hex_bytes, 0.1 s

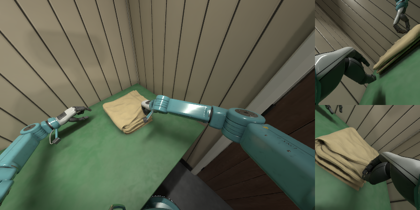R -66 496 419, -7 99 12, -56 -14 81, 0, tips 15 42 123, 21 54 124, 4 55 125. L -425 489 414, 43 67 61, -45 74 -50, 21, tips 15 -22 125, 15 -71 125, 6 -44 74. Base. Head 0 45. Camera 563, 0 71 71, 100 0 0

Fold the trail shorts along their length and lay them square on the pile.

8048077D6800800800F0E800800800800800800800800800800800800800800800C73800800800800800800800800800800800800800800
